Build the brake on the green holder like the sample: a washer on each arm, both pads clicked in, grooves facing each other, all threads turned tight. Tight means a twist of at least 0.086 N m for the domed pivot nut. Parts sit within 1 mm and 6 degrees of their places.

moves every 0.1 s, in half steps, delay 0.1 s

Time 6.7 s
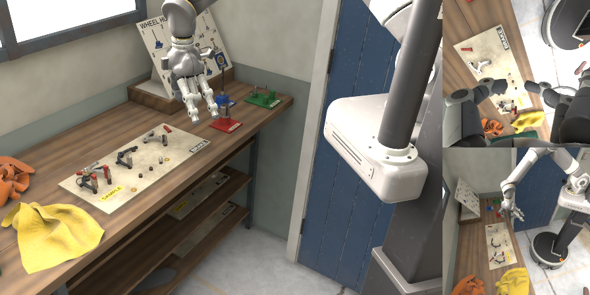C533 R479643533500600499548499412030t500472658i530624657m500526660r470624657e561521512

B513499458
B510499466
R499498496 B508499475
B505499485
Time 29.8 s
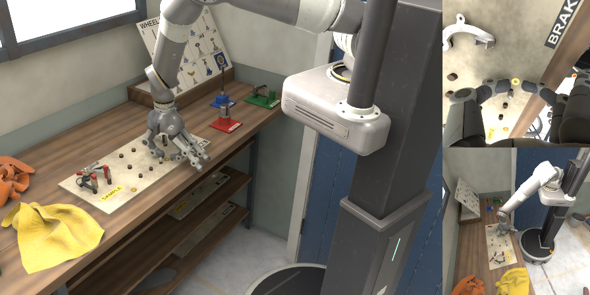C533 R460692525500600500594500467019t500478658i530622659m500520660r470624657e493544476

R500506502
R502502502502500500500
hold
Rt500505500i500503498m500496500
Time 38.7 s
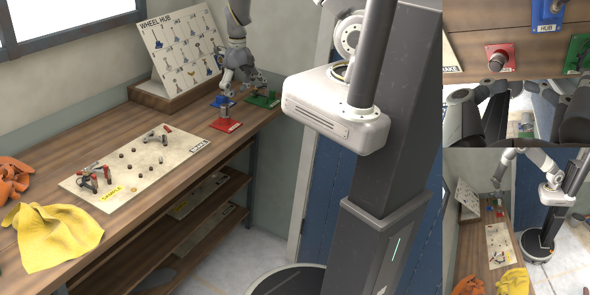C533 R514666590506600496554500584028t500473658i530625657m500525660r470622659e522517534

R416502415496414493500
R413504419497416494500
R412508424499416494500
R410514428501416494500e460514443
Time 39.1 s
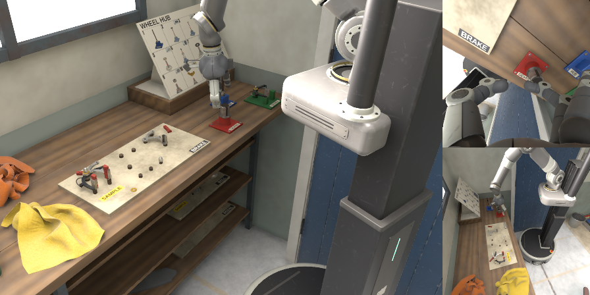C533 R497666573512599500498501600028t500473658i530625657m500525660r470622659e517516525

R407520431501416494500e459522447
R404524437501420496500e463528454
R408528445502434498500e464534460
R413528452502450498500e465536468
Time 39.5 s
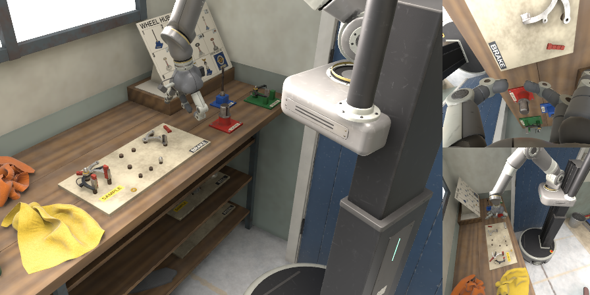C533 R477670558514599509438501578028t500473658i530625657m500525660r470622659e508521513

R425526462502468500500
R439526467502484500500
R459526477500494500500
R473524487
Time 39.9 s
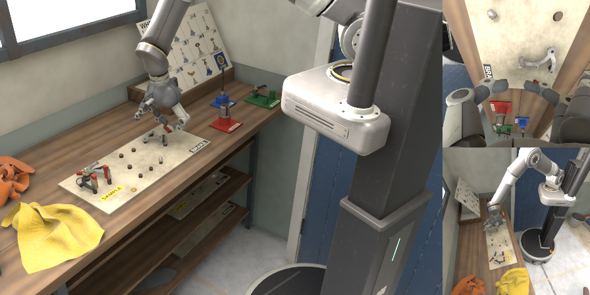C533 R460677549513598514419502558028t500473658i530625657m500525660r470622659e501530507

R487514496
R498504498500500502500
hold
hold
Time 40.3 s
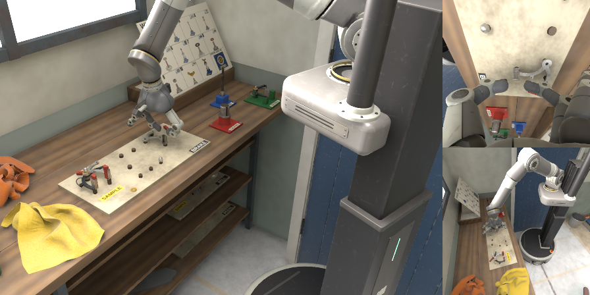C533 R456680547512598514418502557028t500473658i530625657m500525660r470622659e499534506

R500508502500500502500
R502518502
R502524502
R500524500
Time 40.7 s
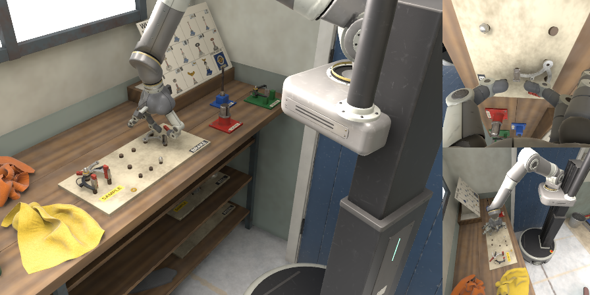C533 R456683547511598514418501557028t500473658i530625657m500525660r470622659e498536506

R500520500
R500516500502500502500
hold
R500502500500500500500
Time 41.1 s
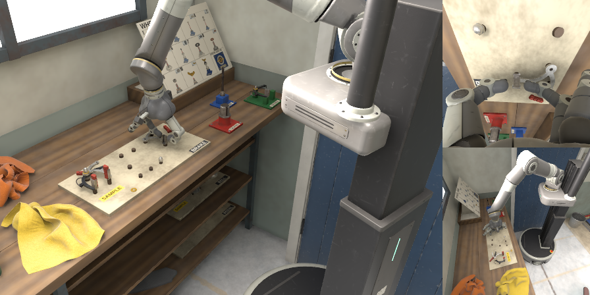C533 R456687547511598515418500557028t500473658i530625657m500525660r470622659e497538506

hold
Rt500506500m500495500r500502498
hold
Rm500495500
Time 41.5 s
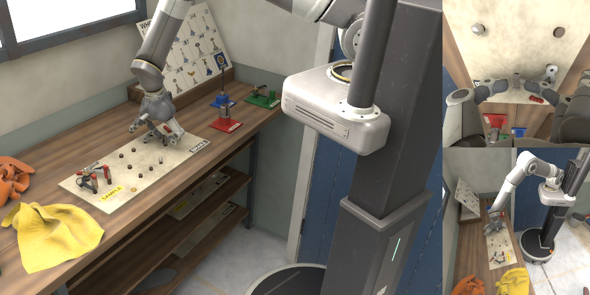C533 R456687547511598515418501557023t500475658i530625657m500523660r470622660e497538506

Rt500503500m500495500r500503497
Rt500502500m500495500
Rt500503500m500495500
Rt500503500m500495500
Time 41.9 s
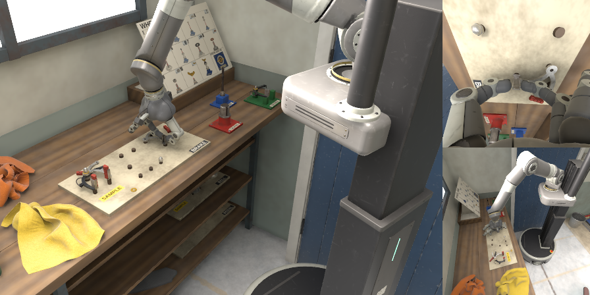C533 R456687547511598515418501557014t500479658i530625657m500517660r470621660e497538506

Rt500499500m500499500
Rt500503497i500498502m500492495r500502498
R502500500t500508495i500495505m500485491r500499501
Rt500512493i500492507m500481488r500495504
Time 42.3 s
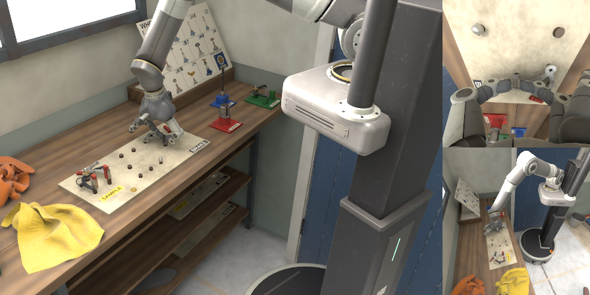C533 R456687547511598515418501557010t500480657i530623659m500514659r470620662e497538506

Ri500492507r500493506
Rt500513494i500492506m500482490r500492506
Ri500492506r500493505
Rt500512494i500493505
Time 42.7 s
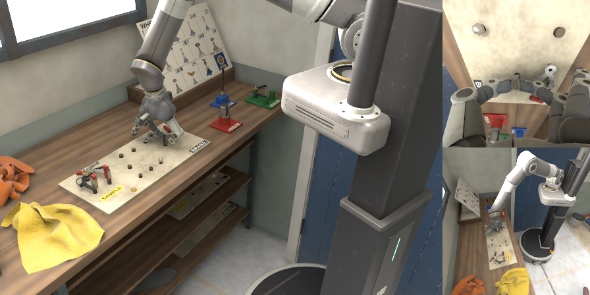C533 R456687547511598515418500557008t500482657i530613667m500514659r470610669e497538506

Ri500493505m500481489r500499501
hold
R500490500i500498501
R502474502
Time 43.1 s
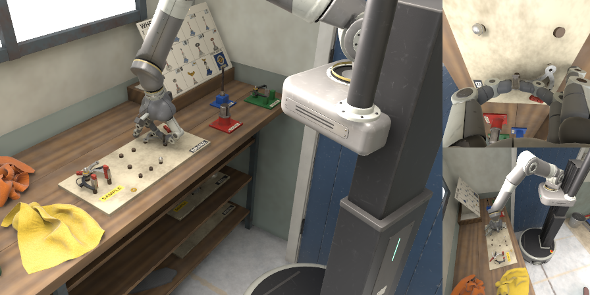C533 R456687547511598515418500557008t500482657i530607671m500514659r470608670e497538506

R518460509
R541452521
R566448534
R588450544
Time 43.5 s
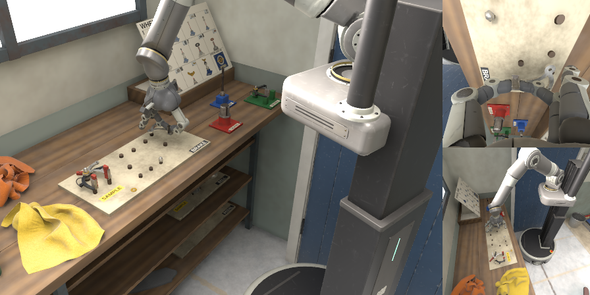C533 R465676551511598515418500557008t500482657i530602674m500514659r470608670e503527508

R599456550
R605462555
R606468561
R603474566500502500500
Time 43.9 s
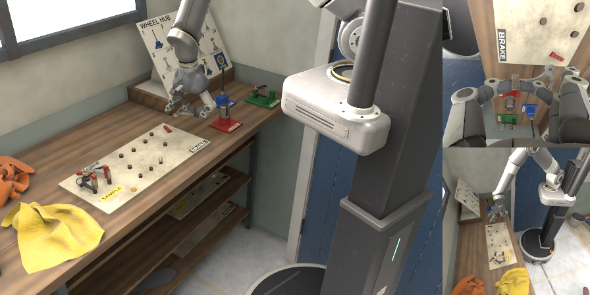C533 R487667564510598515418500557008t500482657i530602674m500514659r470608670e515514516

R599480570
R599486576
R597492581
R594496584502500500500
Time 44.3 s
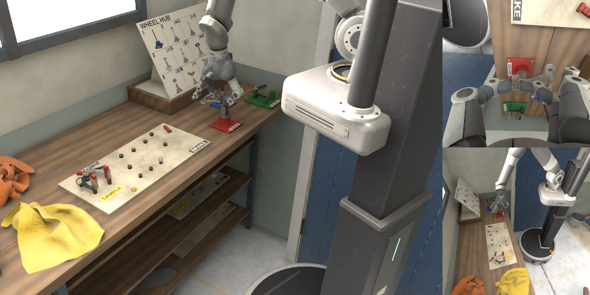C533 R509664581510598515418500558008t500482657i530602674m500514659r470608670e527509529

R590500586
R589502589
R586506593
R582510594
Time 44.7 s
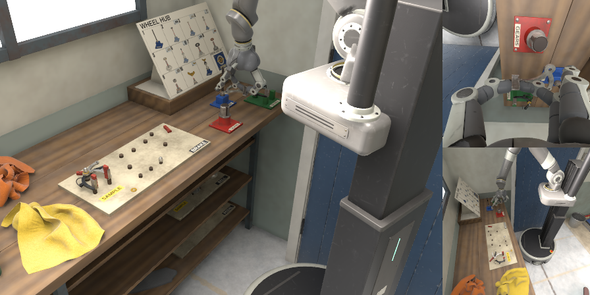C533 R527664598510598516418499558008t500482657i530602674m500514659r470608670e536510540

R576512597502500502500
R571516600
R565520601
R560522596
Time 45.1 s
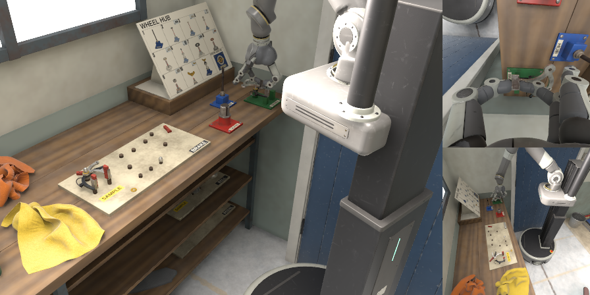C533 R545668623510598516418499557008t500482657i530602674m500514659r470608670e551518559

R549522584
R541520572
R531522553
R519524533
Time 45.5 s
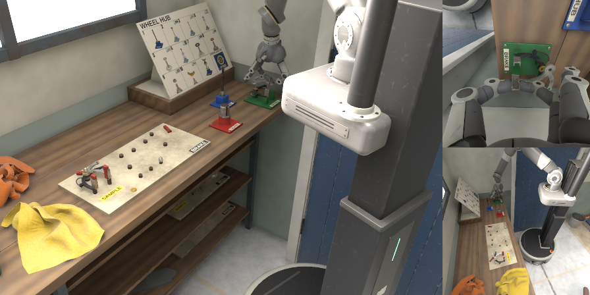C533 R554673638510598516418499558008t500482657i530602674m500514659r470608670e557526567

R507518517
R503508506
hold
hold
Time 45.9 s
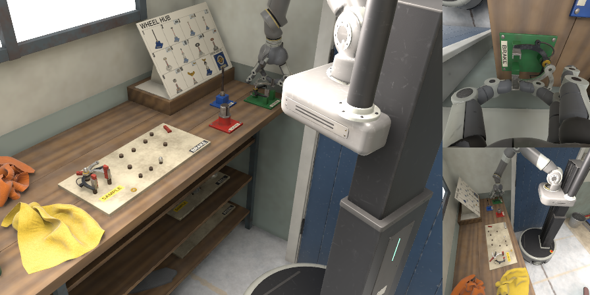C533 R556676641509598516418498558008t500482657i530602674m500514659r470608670e559530570

hold
hold
R500502500503500504500
R500504500503498506500
R500506502
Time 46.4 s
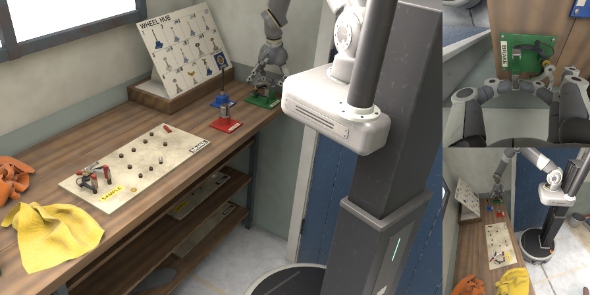C533 R556677641508598517418496557008t500482657i530602674m500514659r470608670e561530570

R500506502
R500506500
R500506500
R502508500
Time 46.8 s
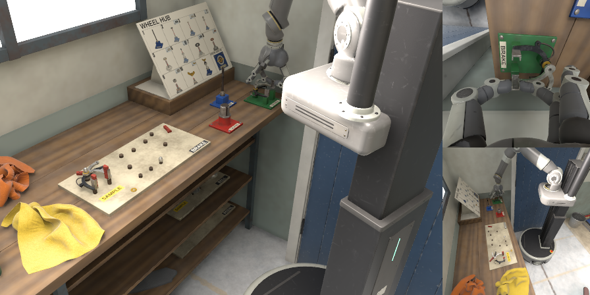C533 R556678642507598518418496557008t500482657i530602674m500514659r470608670e561531571

R500508500
R500508500
R500508500
R500508498
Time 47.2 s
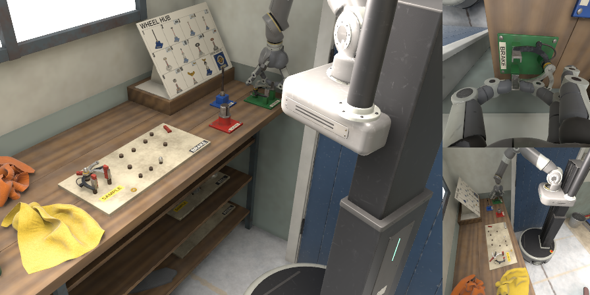C533 R556680642507598518418496557008t500482657i530602674m500514659r470608670e561532572

R500506498
R500502500
hold
R500500500
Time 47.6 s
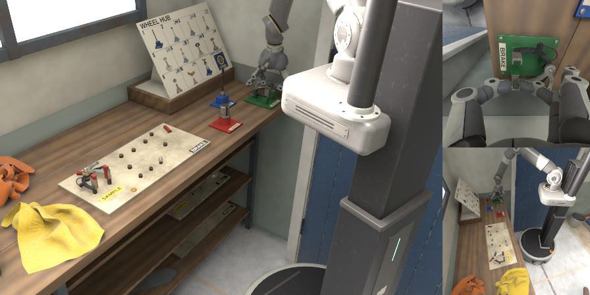C533 R556681642507598518418496557008t500482657i530602674m500514659r470608670e561533572

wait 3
Rt500509496i500505497m500485492
Rt500503499i500502499m500494498
Rt500499500i500499500m500501500
Rt500498500i500499501m500502500
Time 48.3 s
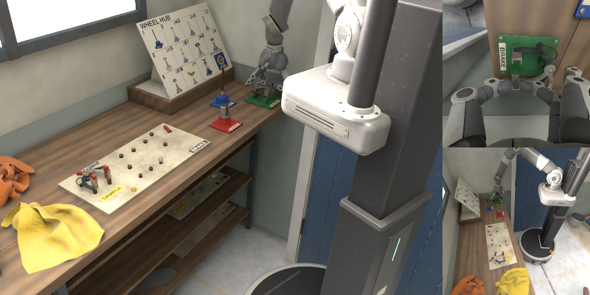C533 R556681642507598518418496557010t500481657i530603674m500515660r470608670e561533572

Rt500497499m500503499
Rt500496499m500503499
Rt500493501i500511493m500507500r500508494
Rt500496501i500516489
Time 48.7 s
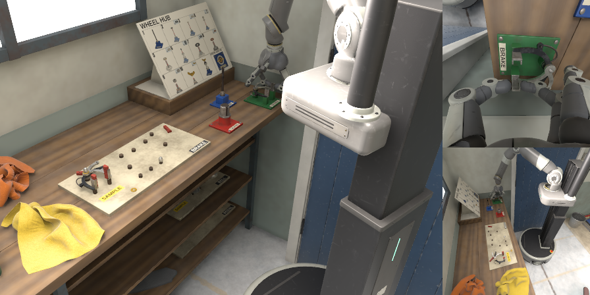C533 R556681642507598518418496557019t500477657i530605672m500519659r470610669e561533572

Rt500498501i500512492r500509493
Ri500506495r500510492
Ri500506495r500508493
Ri500508493r500506495
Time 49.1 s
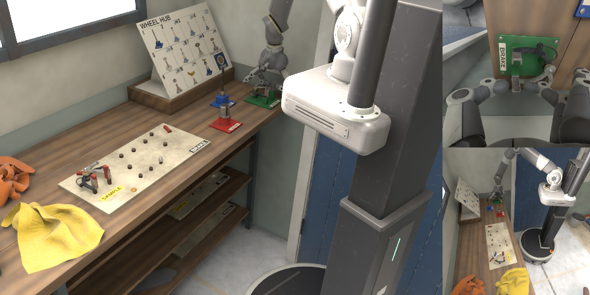C533 R556681642507598518418496557025t500475657i530617664m500523660r470622659e561533572

Ri500507494
Ri500505496r500504497
R502496500r500502498
R500482498
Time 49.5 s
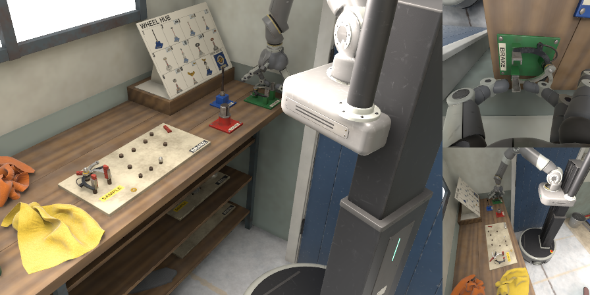C533 R556681642507598518418496557025t500475658i530625657m500523660r470624658e561533572

R496466491t500503500m500497500
R485458466t500503499i500499500m500495498r500500499
R472460440t500503500i500501499m500498500r500502498
R459470416498504500500t500504499i500500499m500494498r500501499
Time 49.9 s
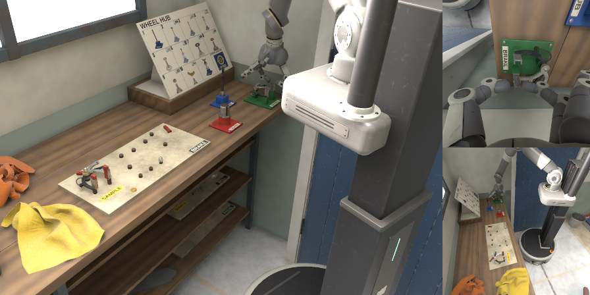C533 R554673636507598518418495557020t500477657i530622660m500520659r470621660e560527568

R452480399498506500500t500501501i500504497m500501501r500504496
R450488392498506500500t500502499i500502498m500495498r500503498
R450492390496508501500t500499501i500503497m500502502r500505496
R446494390494512501500i500505496m500502501
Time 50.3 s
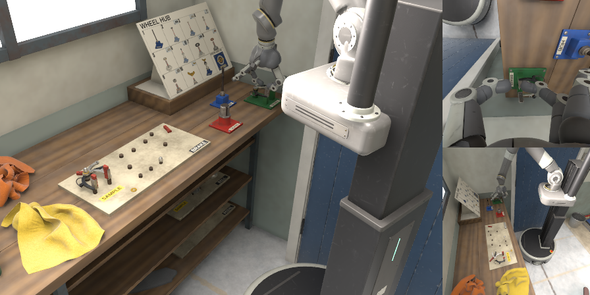C533 R543669614507598517420495560015t500479657i530620661m500517658r470622660e551516557

R444496393494514501500
R440496393496512501500t500499500i500505496
R438498394496512501500i500504496
R437498396494514501500i500502498
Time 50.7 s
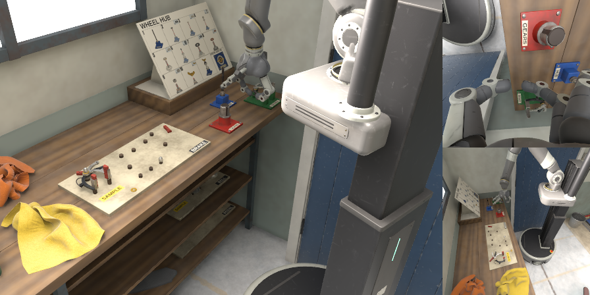C533 R530668589507599514427496568019t500478658i530624658m500520660r470623658e540510543

R435498399494514501500
R431498399494514503500
R427500400494512503500
R428500402496512503500
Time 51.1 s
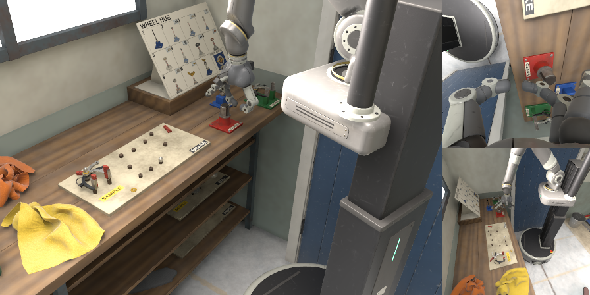C533 R514668564506599509436497576019t500478658i530625657m500520660r470623658e528507526

R426500402496514503500
R426500402494514503500
R426502404494512503500
R425506407496512503500
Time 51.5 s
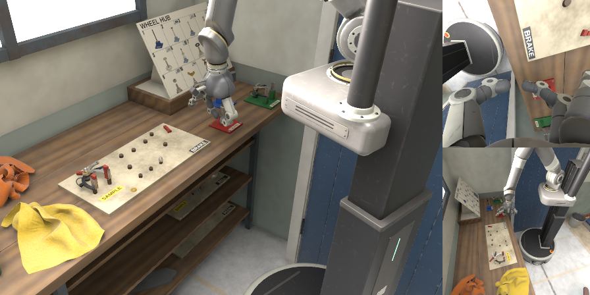C533 R499668544505600506443498582019t500478658i530625657m500520660r470623658e521507514

R423510407497514505500
R417514410497514505500
R418518412496512503500
R416522417497512505500
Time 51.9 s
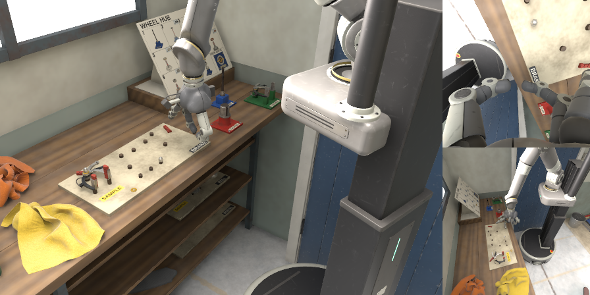C533 R479671521504600504453499588019t500478658i530625657m500520660r470623658e512512497

R415524419497512505500
R413528421497512505500
R414532423497510505500e465550446
R416532427497508505500
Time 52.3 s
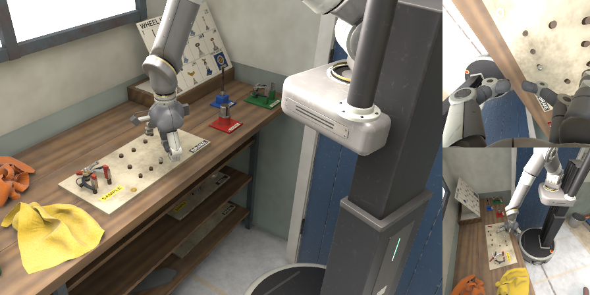C533 R460677503502600501462499592019t500478658i530625657m500520660r470623658e504522484

R419530430499506504500
R431528440498504502500
R444526452
R459526467
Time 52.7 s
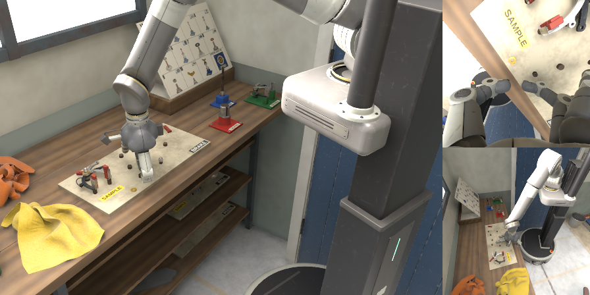C533 R444684489501600500465500594019t500478658i530625657m500520660r470623658e498534474

R475524478
R490514490
R498504498
hold
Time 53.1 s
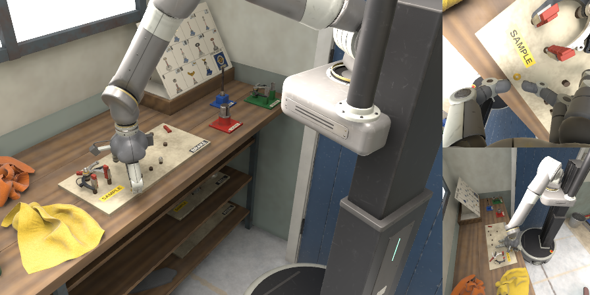C533 R441688486501600500465500594019t500478658i530625657m500520660r470623658e497538473

hold
R498506500
R496514503
R498518502
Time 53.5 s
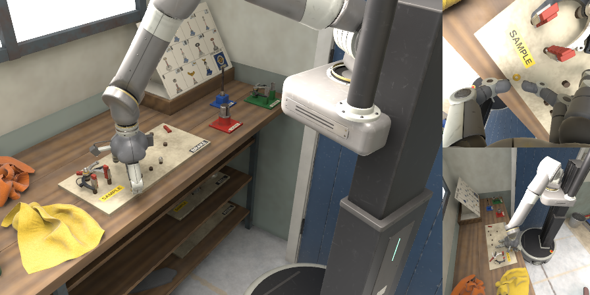C533 R440689487500600500465500594019t500478658i530625657m500520660r470623658e496539473

R500518500500500502500
R500516500
R500512500
R500506500
